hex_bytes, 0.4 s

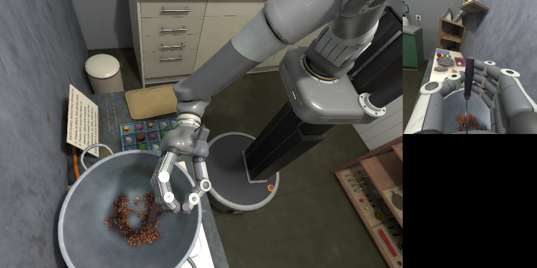R 39 497 104, -7 15 -99, -97 -26 3, 10, tips 0 -19 176, 30 15 177, 0 14 177, -30 13 177. Base. Camera 950, 16 86 49, 98 -18 0

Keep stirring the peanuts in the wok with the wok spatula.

95C7607FB77BA8B8C4FFF800800800800800800800800800800800800800800800
